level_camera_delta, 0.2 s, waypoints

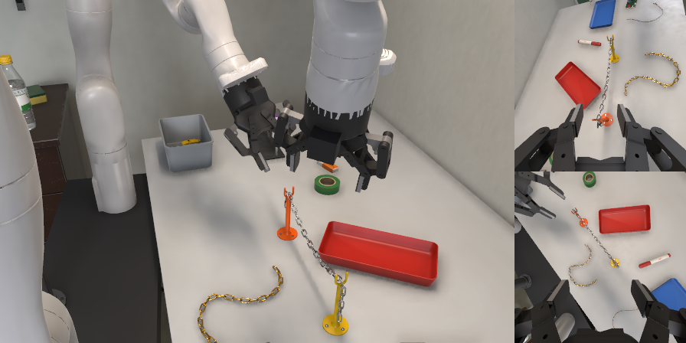R 93 330 530, 2 94 35, 92 12 -37, 85. L 33 430 754, 46 74 -49, -87 27 -41, 50. Camera 636, 0 53 85, 100 0 0

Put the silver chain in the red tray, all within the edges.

R500500500 L501503495499499499500
